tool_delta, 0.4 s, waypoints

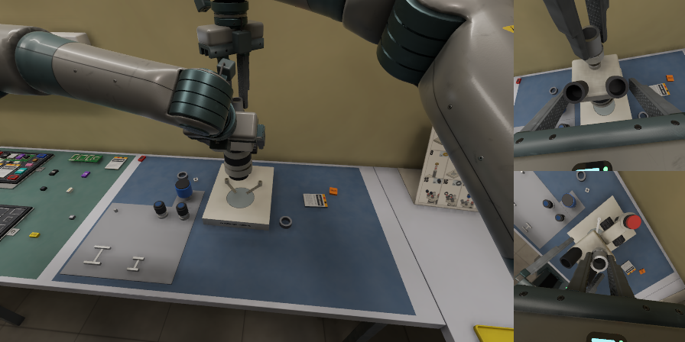R -49 239 518, 0 100 0, 78 0 62, 31. L -54 313 469, 7 71 70, 99 0 -11, 118. Base. Camera 579, 0 66 75, 100 0 0

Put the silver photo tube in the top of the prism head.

R500499500500500501469 L499499502500500500500 B500500500
